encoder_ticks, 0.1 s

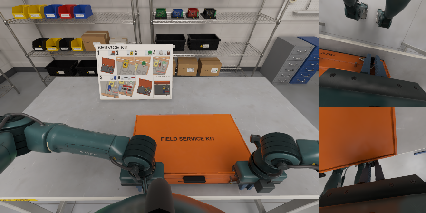R joints 77 72 -107 136 -116 75 -111, 277 -269 61, -1 -4 -100, 0 -100 4, 12. L joints 66 24 -95 124 -116 92 -79, 274 50 60, -1 4 -100, -1 100 4, 12. Torso joints 442. Base. Head 0 43. Camera 113 0 555, 73 0 -68, 0 -100 0
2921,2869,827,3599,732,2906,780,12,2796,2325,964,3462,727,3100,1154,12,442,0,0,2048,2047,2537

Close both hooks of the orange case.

2921,2839,841,3612,746,2900,811,0,2797,2288,981,3447,732,3089,1163,1,442,0,0,2048,2047,2537
